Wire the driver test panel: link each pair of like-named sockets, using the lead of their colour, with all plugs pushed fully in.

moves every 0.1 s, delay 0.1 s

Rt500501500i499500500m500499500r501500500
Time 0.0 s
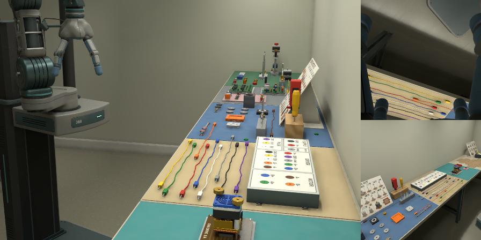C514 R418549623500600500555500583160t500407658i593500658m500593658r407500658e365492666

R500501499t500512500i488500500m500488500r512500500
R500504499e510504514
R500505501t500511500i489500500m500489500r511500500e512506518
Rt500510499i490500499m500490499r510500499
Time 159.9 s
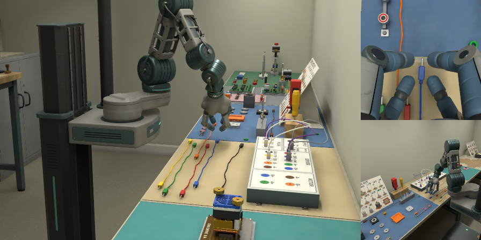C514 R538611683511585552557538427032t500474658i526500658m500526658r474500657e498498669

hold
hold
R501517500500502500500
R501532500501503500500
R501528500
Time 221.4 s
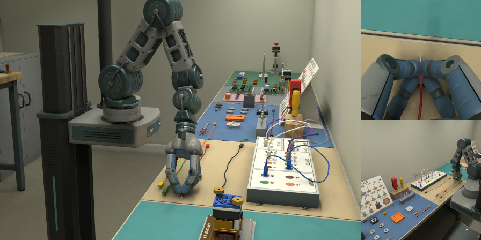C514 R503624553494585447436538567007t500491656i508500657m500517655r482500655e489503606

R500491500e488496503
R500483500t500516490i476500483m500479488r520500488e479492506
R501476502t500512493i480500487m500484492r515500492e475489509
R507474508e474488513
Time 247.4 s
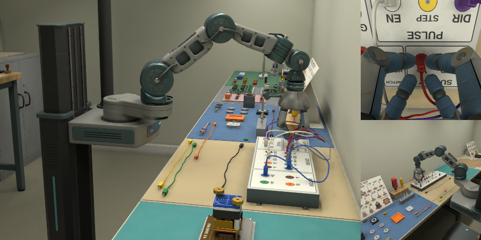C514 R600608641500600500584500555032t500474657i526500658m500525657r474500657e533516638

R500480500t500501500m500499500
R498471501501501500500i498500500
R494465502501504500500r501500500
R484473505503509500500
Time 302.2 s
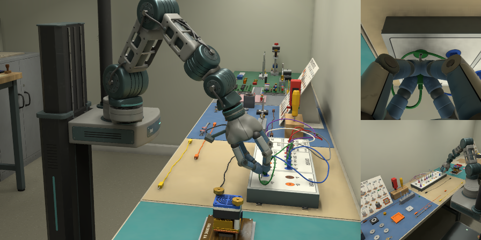C514 R558608554545589491576467556007t500491656i508500656m500517655r481500657e485504594

R499503501498500494500
R497506501497500488500
R495506501497501486500t500513493i480500487m500482490r520500489
R496506501497501486500t500514491i478500485m500480488r523500486e487506491
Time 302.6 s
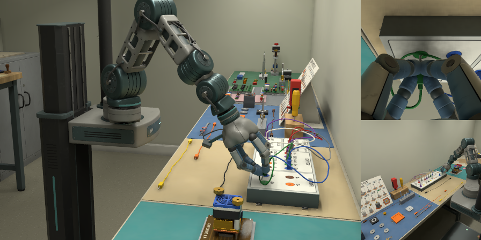C514 R558609554557581488571459557007t500491656i508500656m500516655r481500657e482504592

R499506501497500486500t500512493i482500488m500484491r519500489
R501504500497500488500i480500487m500482490r520500489
R503503500498500493500t500514492i478500485m500480488r523500487
R503503500t500513493i480500488m500482490r520500489
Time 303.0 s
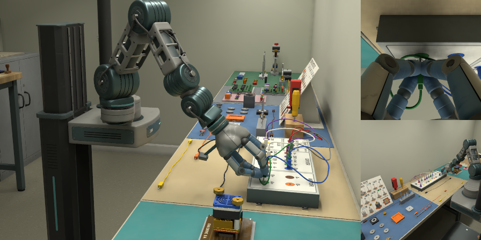C514 R558611555569571484564450559007t500491656i508500656m500516655r482500656e480507589

R502502499501500502500t500512494i482500489m500484491r519500490
R502500499501500505500
R501500500502500509500
R499499500503500513500
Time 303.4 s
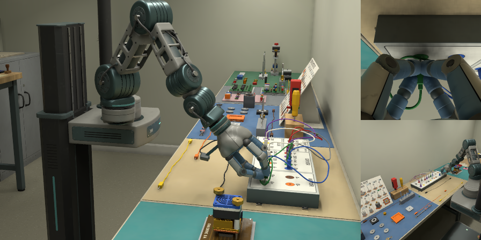C514 R559611554564575486567454558007t500491656i509500656m500517655r481500657e481506590

R498499500503500515500t500512493
R498499500503500514500t500513492i480500487m500482490r520500488
R499500500502500509500t500514491i478500485m500480488r523500487
Rt500516490i475500483m500477486r526500485
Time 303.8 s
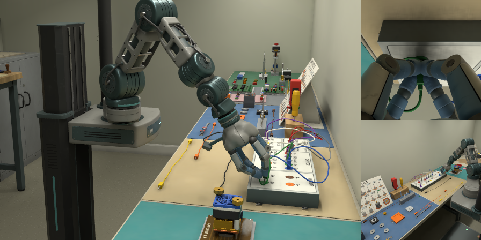C514 R558611554550586489574464557007t500491656i509500656m500517655r482500656e484505593

Rt500517489i474500481m500476485r527500483
hold
Rm500476485
hold
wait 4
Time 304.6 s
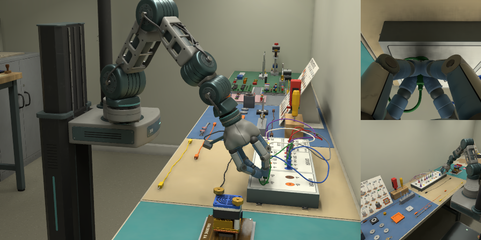C514 R558611554549586489574465557006t500491656i508500656m500516655r482500656e485505593

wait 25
R500501500502500509500
R501502500503500516500t500522485i467500474m500469478r534500476
R502504500504501519500t500523484i466500472m500467476r536500474
R501505500504501520500i465500472m500467476
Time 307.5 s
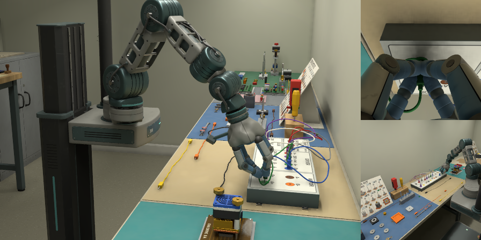C514 R558611554533594492580476555006t500491656i508500656m500516655r482500656e491506594

R502505499504500520500
R502503500504500520500i466500472r535500475
R502502500503500516500t500515490i476500482m500476485r527500483
R501500500502500511500t500498498i498500495m500493496r509500495
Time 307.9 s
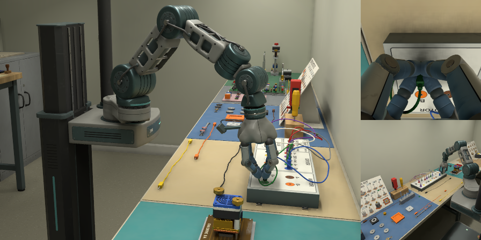C514 R558611554508600498584494554005t500491656i508500656m500516655r482500656e502512594

R500500500t500486501i514500501m500506502r496500501
R500499500501500502500t500486502i515500502m500508503r494500501
R500494500501500502500i513500503m500509503
R502491499m500507502r496500501
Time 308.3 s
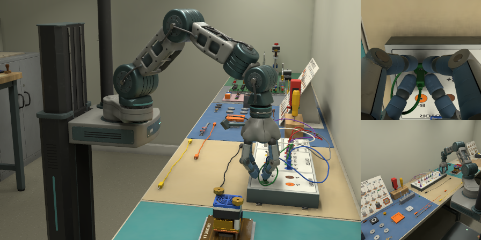C514 R558610554503600499584498554026t500478657i521500657m500522657r477500657e504513594

R507490498500500502500m500503501
R511492497500500502500m500499500r499500500
R509496499r501500500
R503499500500500501500r501500500
